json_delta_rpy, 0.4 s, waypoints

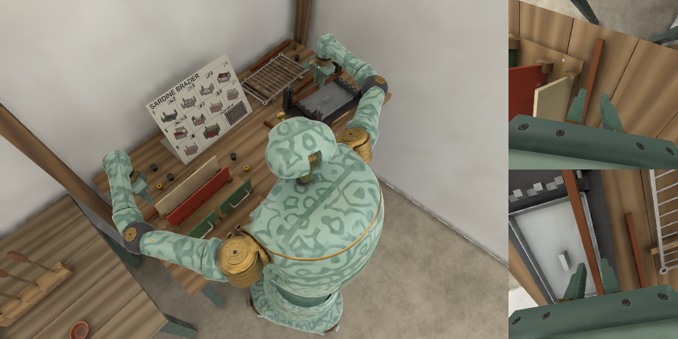R 474 -610 911, 1 0 -100, 99 -13 1, 25. L 580 293 880, -26 -2 -97, 96 9 -26, 25. Base. Camera -97 340 1912, 39 -35 -85, -71 -70 -4

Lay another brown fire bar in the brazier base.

{"right": {"position": {"x": 47.5, "y": -27.4, "z": -2.9}, "rotation": {"roll": -1.5, "pitch": -9.9, "yaw": -25.3}}, "left": {"position": {"x": -13.0, "y": -67.9, "z": -43.0}, "rotation": {"roll": 0.0, "pitch": 0.1, "yaw": 0.0}}, "base": {"forward": -0.1, "left": 0.1, "turn_left": 0.0}}
